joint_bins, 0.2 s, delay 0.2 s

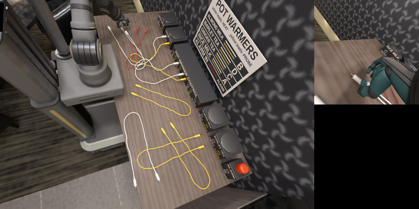R joints -77 36 -9 114 -80 22 132, 283 401 846, -3 10 -99, 97 26 0, 11, tips 14 23 90, 15 56 91, 5 36 62. Torso joints 570. Base. Camera 108 -474 1591, 26 34 -90, 94 -31 16

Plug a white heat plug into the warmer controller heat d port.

127 132 127 127 123 127 135 36 128 128 128 128 128 128 128 128 128 128 128 128 128
